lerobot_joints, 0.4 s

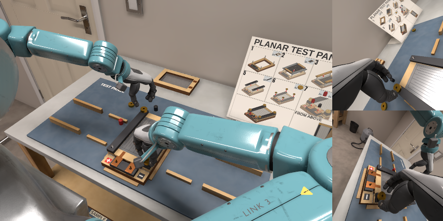R joints 117 46 -115 133 69 -41 36, 391 -82 83, -1 -1 -100, 50 87 -1, 32, tips 15 24 124, 24 70 125, 6 70 125. L joints 109 26 -104 96 67 -56 58, 574 46 105, 0 0 -100, -92 40 0, 34, tips 15 -22 125, 24 -71 125, 7 -71 125. Torso joints 266. Base. Camera 64 -313 614, 66 35 -67, 47 -88 0
{"right_j1.pos": 116.8, "right_j2.pos": 46.2, "right_j3.pos": -115.0, "right_j4.pos": 133.2, "right_j5.pos": 69.2, "right_j6.pos": -41.1, "right_j7.pos": 36.5, "right_grip.pos": 33, "right_thumb_x.pos": 14.9, "right_thumb_y.pos": 23.6, "right_thumb_z.pos": 124.1, "right_index_x.pos": 24.0, "right_index_y.pos": 70.0, "right_index_z.pos": 125.3, "right_middle_x.pos": 6.2, "right_middle_y.pos": 70.3, "right_middle_z.pos": 125.1, "left_j1.pos": 109.0, "left_j2.pos": 25.9, "left_j3.pos": -103.6, "left_j4.pos": 96.5, "left_j5.pos": 66.7, "left_j6.pos": -56.2, "left_j7.pos": 57.6, "left_grip.pos": 36, "left_thumb_x.pos": 15.1, "left_thumb_y.pos": -21.8, "left_thumb_z.pos": 124.6, "left_index_x.pos": 23.7, "left_index_y.pos": -71.1, "left_index_z.pos": 125.2, "left_middle_x.pos": 6.6, "left_middle_y.pos": -70.9, "left_middle_z.pos": 125.0, "t1.pos": 265.5, "forward.pos": 0.0, "left.pos": 0.0, "turn_left.pos": 0.0}

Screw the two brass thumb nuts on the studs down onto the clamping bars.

{"right_j1.pos": 108.5, "right_j2.pos": 45.1, "right_j3.pos": -106.5, "right_j4.pos": 118.8, "right_j5.pos": 109.4, "right_j6.pos": -45.0, "right_j7.pos": -30.7, "right_grip.pos": 33, "right_thumb_x.pos": 15.0, "right_thumb_y.pos": 23.6, "right_thumb_z.pos": 124.1, "right_index_x.pos": 23.9, "right_index_y.pos": 70.0, "right_index_z.pos": 125.2, "right_middle_x.pos": 6.1, "right_middle_y.pos": 70.6, "right_middle_z.pos": 125.5, "left_j1.pos": 108.7, "left_j2.pos": 25.8, "left_j3.pos": -103.8, "left_j4.pos": 96.2, "left_j5.pos": 66.5, "left_j6.pos": -56.0, "left_j7.pos": 57.6, "left_grip.pos": 35, "left_thumb_x.pos": 15.7, "left_thumb_y.pos": -21.7, "left_thumb_z.pos": 124.5, "left_index_x.pos": 23.9, "left_index_y.pos": -70.5, "left_index_z.pos": 125.1, "left_middle_x.pos": 6.6, "left_middle_y.pos": -71.0, "left_middle_z.pos": 125.0, "t1.pos": 267.8, "forward.pos": 0.0, "left.pos": 0.0, "turn_left.pos": 0.0}
